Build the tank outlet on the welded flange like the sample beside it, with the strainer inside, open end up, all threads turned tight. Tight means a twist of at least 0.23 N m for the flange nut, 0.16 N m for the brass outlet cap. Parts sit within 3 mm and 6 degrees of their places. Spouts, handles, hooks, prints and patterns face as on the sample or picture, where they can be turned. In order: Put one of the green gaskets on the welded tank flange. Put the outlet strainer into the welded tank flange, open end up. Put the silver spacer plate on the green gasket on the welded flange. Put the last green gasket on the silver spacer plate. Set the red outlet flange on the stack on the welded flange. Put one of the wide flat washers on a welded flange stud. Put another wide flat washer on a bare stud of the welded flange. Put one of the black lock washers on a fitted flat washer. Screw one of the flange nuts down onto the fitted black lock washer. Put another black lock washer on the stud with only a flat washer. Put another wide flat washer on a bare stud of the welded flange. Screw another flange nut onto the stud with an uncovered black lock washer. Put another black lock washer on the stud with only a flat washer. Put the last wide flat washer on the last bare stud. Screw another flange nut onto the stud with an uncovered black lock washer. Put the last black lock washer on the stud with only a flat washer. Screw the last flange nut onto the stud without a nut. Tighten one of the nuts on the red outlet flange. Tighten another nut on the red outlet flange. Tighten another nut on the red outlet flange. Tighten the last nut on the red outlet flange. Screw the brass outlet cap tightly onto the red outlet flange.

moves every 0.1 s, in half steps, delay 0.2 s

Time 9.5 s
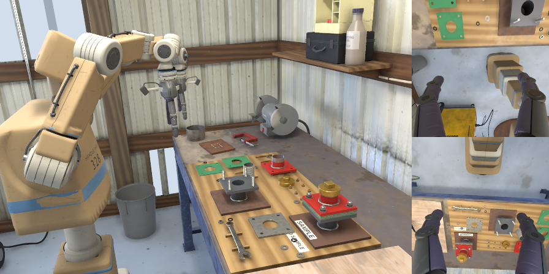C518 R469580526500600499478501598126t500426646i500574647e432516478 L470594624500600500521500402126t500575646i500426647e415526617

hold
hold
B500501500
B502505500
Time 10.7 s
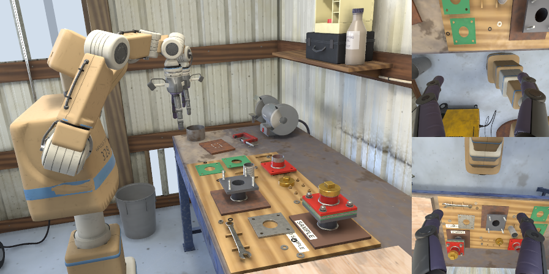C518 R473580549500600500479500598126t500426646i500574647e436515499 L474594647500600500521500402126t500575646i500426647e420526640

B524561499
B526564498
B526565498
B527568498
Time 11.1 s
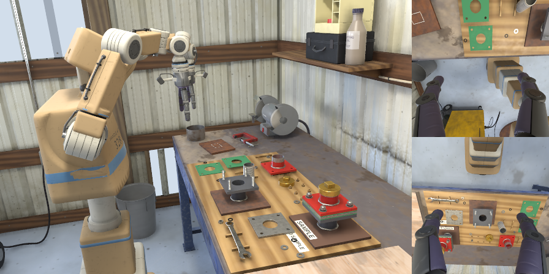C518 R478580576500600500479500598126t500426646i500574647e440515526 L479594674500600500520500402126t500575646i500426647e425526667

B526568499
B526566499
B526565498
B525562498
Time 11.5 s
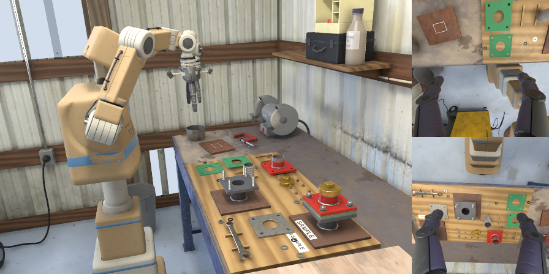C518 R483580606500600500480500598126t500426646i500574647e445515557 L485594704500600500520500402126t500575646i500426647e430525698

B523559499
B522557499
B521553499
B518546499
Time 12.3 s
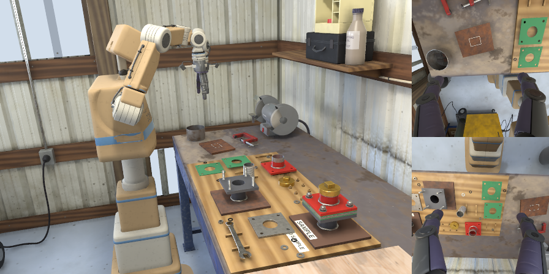C518 R492580652500600500480500598126t500426646i500574647e453515602 L494594750500600500519500402126t500575646i500426647e439525744

B505513500
hold
hold
hold
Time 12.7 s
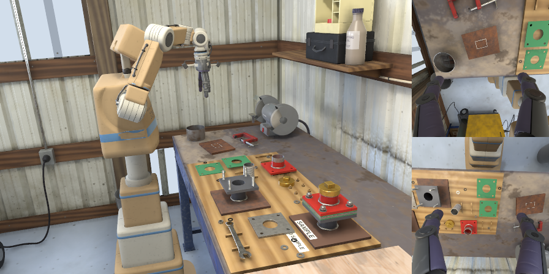C518 R493580658500600499481500598126t500426646i500574647e455515608 L496594757500600500519500402126t500575646i500426647e441525750

hold
hold
hold
hold
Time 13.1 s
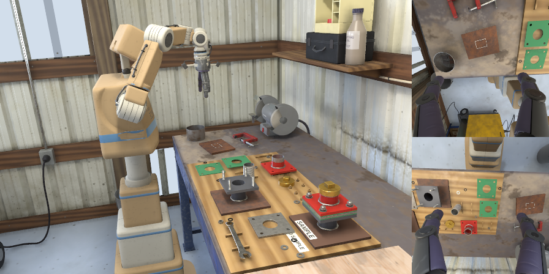C518 R493580658500600500480500598126t500426646i500574647e454515609 L496594756500600500519500402126t500575646i500426647e441525750

hold
hold
hold
R497512496t500505500i500494500 L486510490500482500500e490500514
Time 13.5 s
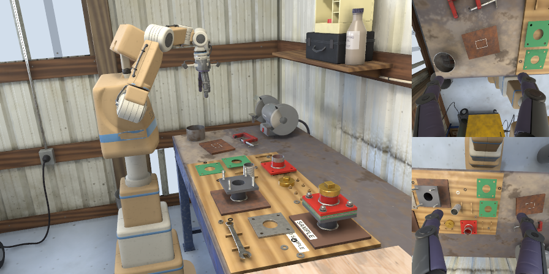C518 R493580658500600500481500598126t500426646i500574647e454515609 L496594756500600500519500402126t500575646i500426647e441525750

R500528498t500512500i500488500 L471524480500460500500e474500530
R500548498 L455542468500436500500e465508548
R499564496t500510499i500490499 L444554460500418500500e463516554
R501576496t500507500i500489500 L439560454500406500500e469524553
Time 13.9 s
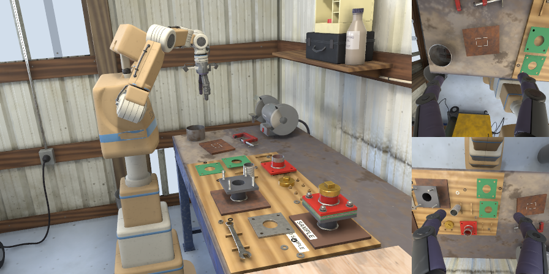C518 R493586658500600499481501598111t500436646i500563647e458517608 L490600753500600500545500411126t500575646i500426647e435526756

R501584496t500506500i500489500 L436562453500402500500e477534552
R501588496t500505500i500488500 L434564453500400500500e487538546
R501586496t500506500i500489499 L437560455500404500500e493536535
R501586496t500507500i500488494 L444552460498416500500e498530525
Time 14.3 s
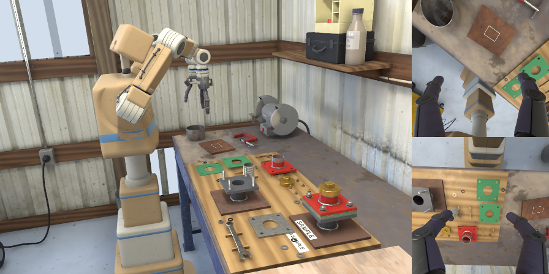C518 R494604658500600499481501598091t500444646i500551647e469523605 L478613743500600501592500461126t500575646i500426647e430532767

R501586496t500508500i500488489 L453542467498430500500
R502586498t500508499i500488485 L464528475498450502500
R502586498t500508496i500496493 L477518483498468502500
R503586495t500508493i500497494 L489508492500484500500
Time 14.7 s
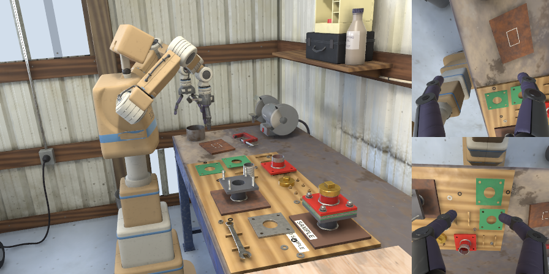C518 R495624658500600499481500598066t500453646i500535637e478532607 L468623737500600500599500512126t500575646i500426647e429537771

R501588496t500508490e527552518 L495500495500494500500
R501588496t500505493
R501586496502498498500t500504495e529568516
R502586498t500503496e532580509 L498498498
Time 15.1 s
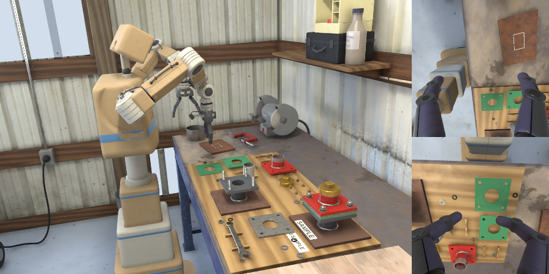C518 R496643658499600499480501598053t500463637i500532631e484543611 L466625736500600500598500519126t500575646i500426647e430537772

R502584498t500503496e527582508
R501576496t500503497i500498499e521576505
R501570496t500502501i500494498e513572508
R500558498t500501499i500500499e510562503
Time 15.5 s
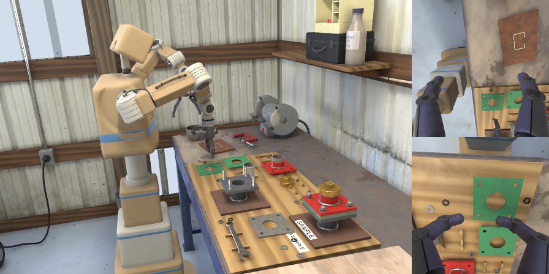C518 R497661657500600500480500598049t500466632i500532631e489560612 L466625736500600500598500519126t500575646i500426647e430538772

R500544498t500500498i500502500e508550501
R500530498t500500497i500503501
R499520496500500500500
R497510496
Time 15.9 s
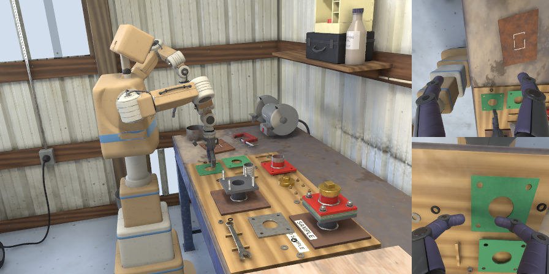C518 R497672658500600500480500598047t500467630i500531630e491571613 L466625736500600500598500519126t500575646i500426647e429537772

hold
hold
hold
hold
L497496496
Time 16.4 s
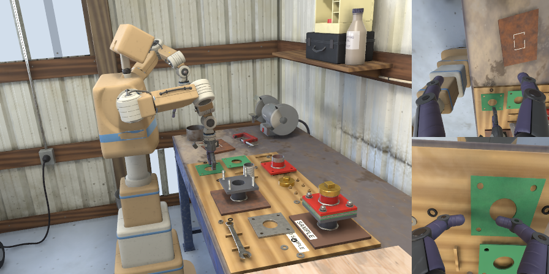C518 R497674657500600500480500598048t500467630i500532631e491572613 L466625736500600500598500519126t500575646i500426647e430537772

R497494496 L497494494
hold
hold
hold
R495516497
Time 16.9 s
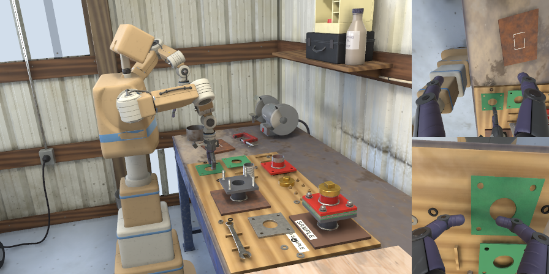C518 R497673657500600500480500598048t500467630i500532631e491572613 L466624736500600500598500519126t500575646i500426647e430537772

R495534497502500498500
R497536496
R497530496e500536502
R497516496500500500500e500528500
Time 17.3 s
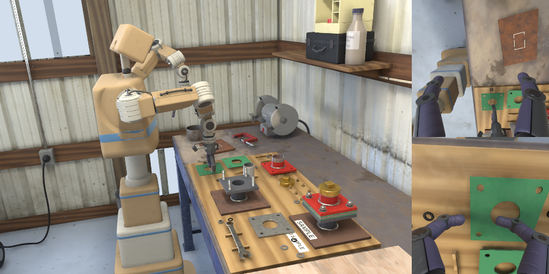C518 R497679657501600501480500598048t500467630i500532631e491576613 L466624736500600500598500519126t500575646i500426647e430537772

Re500514500
hold
hold
Rt500505500i500494500
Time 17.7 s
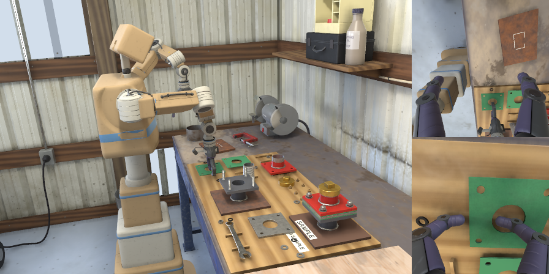C518 R497681657501600501480500598048t500467630i500532630e491579613 L466624736500600500598500519126t500575646i500426647e430537772

Rt500512500i500488500
hold
R498500498t500512500i500488500
Rt500501499i500497498
R498500498
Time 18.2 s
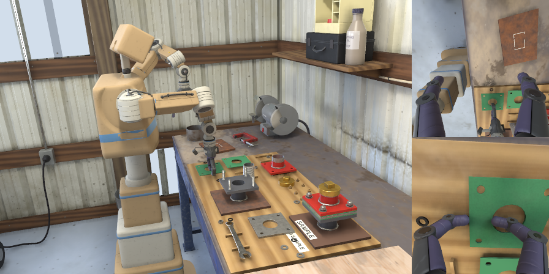C518 R497681657501600500480500598032t500476630i500524631e491579613 L466624736500600500598500519126t500575646i500426647e430537772

R498500498t500500498i500496497
Rt500503499i500495499
L495496497
hold
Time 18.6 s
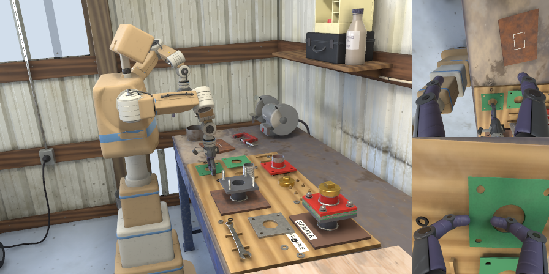C518 R497682657501600500480500598032t500475629i500523629e491579613 L466624736500600500598500519126t500575646i500426647e430537772

hold
R498496498
hold
R497496496
Rt500505498i500494498
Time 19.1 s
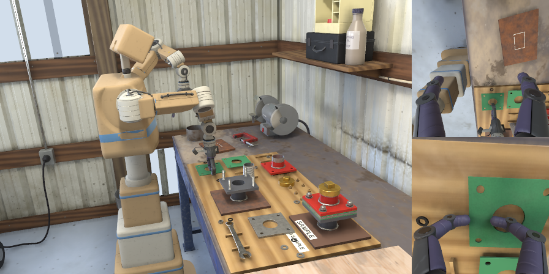C518 R497681657501600500480500598031t500476630i500523630e491579613 L466624736500600500598500519126t500575646i500426647e429537772

Ri500493497
Rt500506498i500492497
Ri500491496
R498496498t500507497i500490496
Ri500489496
Rt500508496i500488495
R500494498i500487494
R500492498
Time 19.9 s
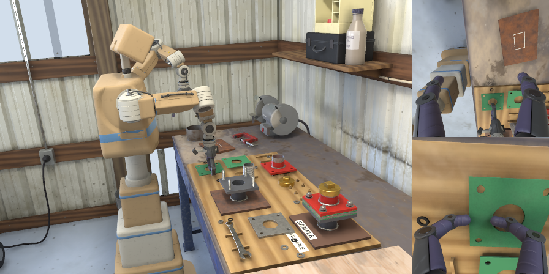C518 R497681657501600500480500598031t500476630i500524631e491579613 L466624736500600500598500519126t500575646i500426647e429537772

R497490496t500509496i500485493
R497488496
R497482496t500510495i500483492
R499476496
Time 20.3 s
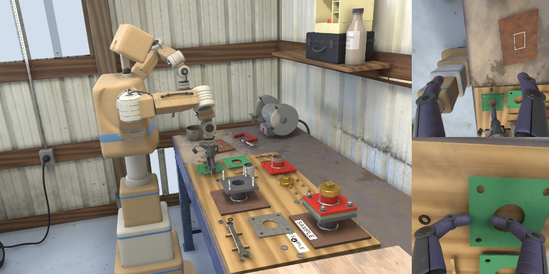C518 R497680657501600500480500598031t500476630i500524631e491578612 L466624736500600500598500519126t500575646i500426647e429537772

R502468488t500512494i500482491
R506460475
R514454447i500480490
R525452422
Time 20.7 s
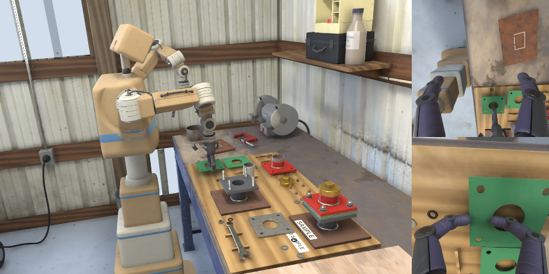C518 R497673655501600500480500598031t500476630i500524631e493573609 L466624736500600500598500519126t500575646i500426647e429537772

R530450405t500514493i500479489
R532448400e512452413
R532446402i500477488
R532446402t500515492i500477487
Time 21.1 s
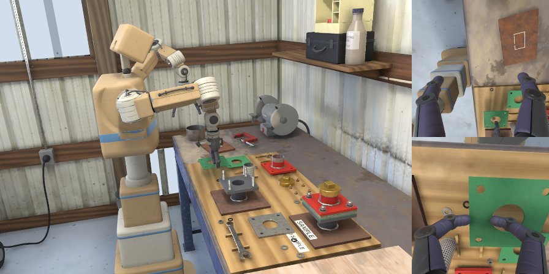C518 R504663636501600501480499598031t500476630i500524631e497564590 L466624735500600500598500519126t500575646i500426647e429537772

R532446400
R532446398498500502500i500476486
R533448398
R532452402e473468429
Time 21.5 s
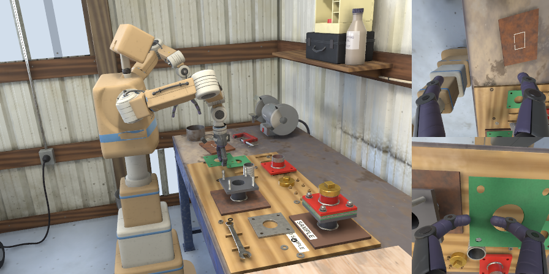C518 R511652615501600501480499598031t500476630i500524631e495555570 L466624735500600500598500519126t500575646i500426647e429537772

R533456398e472476431
R535464394e473486437
R535484396e477504443
R534500400e485522450
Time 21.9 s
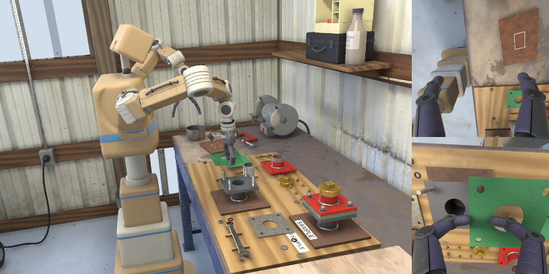C518 R519643593500600501480499598031t500476630i500523631e489550553 L466624735500600500598500519126t500575646i500426647e429537772

R528510413e488522461
R520516432
R511520462
R504522483
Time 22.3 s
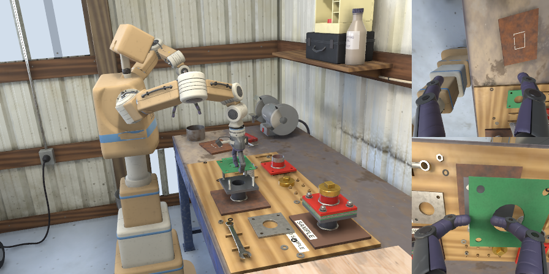C518 R525645575500600501480499598031t500476630i500523631e485554544 L466624735500600500598500519126t500575646i500426647e429537772

R499514496
L498498500
hold
hold
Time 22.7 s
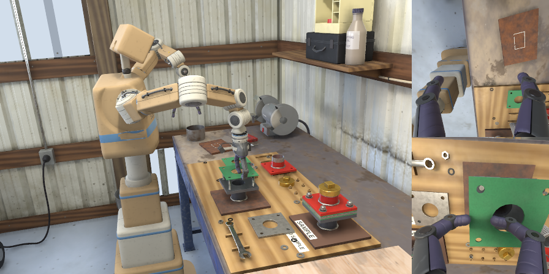C518 R526649572500600500480500598031t500476630i500523631e486556543 L466624735500600500598500519126t500575646i500426647e429537772

hold
hold
R496498503
hold
R496496503
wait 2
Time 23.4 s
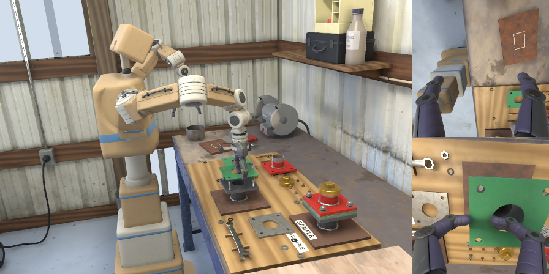C518 R526649573500600500480500598031t500476630i500523631e486556543 L466624735500600500598500519126t500575646i500426647e429537772

hold
R498498498502500500500
R500500498
R498502498502500502500e504514499
Re504514499
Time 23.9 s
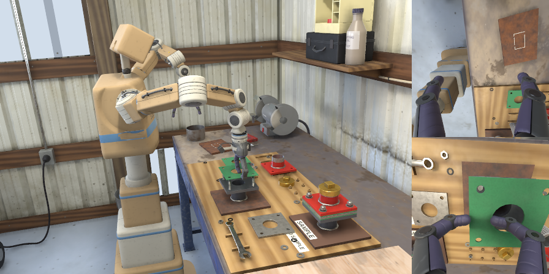C518 R526649573500600501480499598031t500476630i500523631e486556543 L466624735500600500598500519126t500575646i500426647e429537772

R498502498
R498506500
R498510500
R498508500
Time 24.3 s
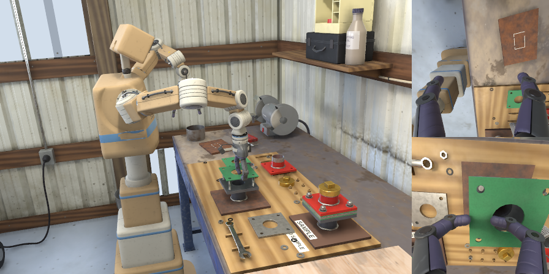C518 R526650573499600501480499598031t500476630i500523631e486559543 L466624735500600500598500519126t500575646i500426647e429537772

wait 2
R496498501
hold
R498498500
R498506500
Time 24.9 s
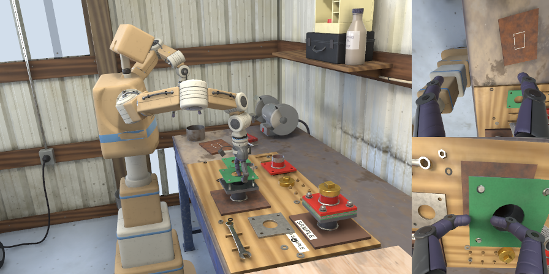C518 R526652573499600501480499598031t500476630i500523631e486560543 L466624735500600500598500519126t500575646i500426647e429537772

R496514501
R496522501500500498500
R498524500
R498524500
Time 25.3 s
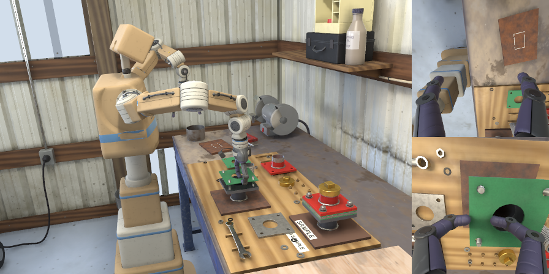C518 R526655573500600501480499598031t500476630i500523631e487561543 L466624735500600500598500519126t500575646i500426647e429537772

R496520501
R496516501
R498508500
R498502500
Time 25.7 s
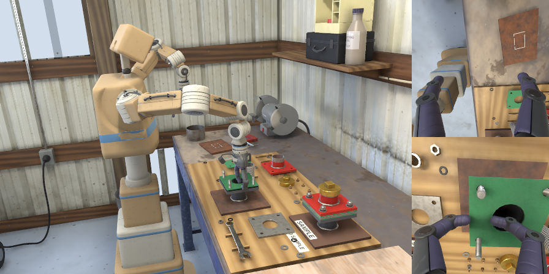C518 R526661573500600501480499598031t500476630i500523631e488564543 L466624735500600500598500519126t500575646i500426647e429537772

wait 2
Rt500508496i500487494
Rt500500499i500499500
Rt500498500i500502500
Rt500495500i500505500
Rt500491500i500509500
Rt500493501
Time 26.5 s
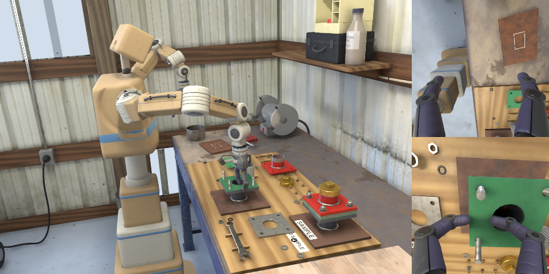C518 R526661573500600501480499598032t500475630i500524631e488565543 L466624735500600500598500519126t500575646i500426647e429537772

Rt500496500
Ri500501500
R496486501
R494468501
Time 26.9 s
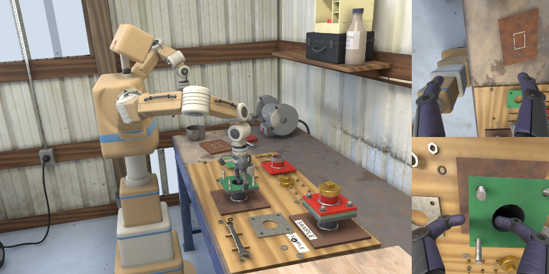C518 R526661573500600501480499598048t500467631i500532631e488565543 L466624735500600500598500519126t500575646i500426647e429537772

R485450506500484500500
R470440515498456500500
R455438523498430500500
R444438529500416500500
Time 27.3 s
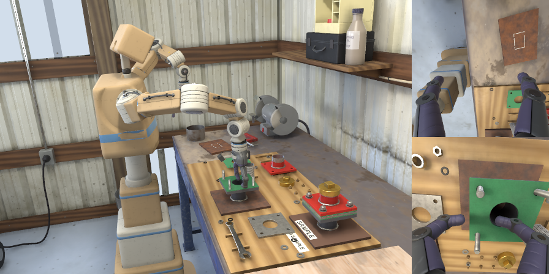C518 R524654574500600501471499596047t500467630i500531631e486560541 L466624735500600500598500519126t500575646i500426647e429537772

R438438531500412500500
R436438534498410500500
R434438534498410502500
R434440532498412502500
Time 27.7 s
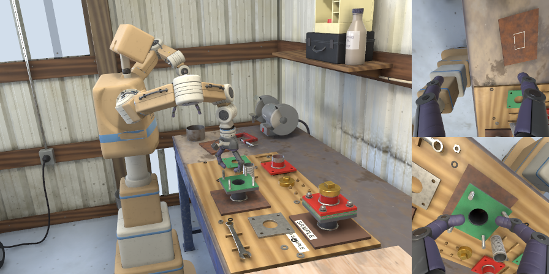C518 R513641580501600501421500561047t500467630i500531631e481552539 L466624735500600500598500519126t500575646i500426647e429537772

R442446529500422502500e483456509
R449454526500434502500e480450513
R460464520500450502500e484462513
R472474514500464502500e491478507
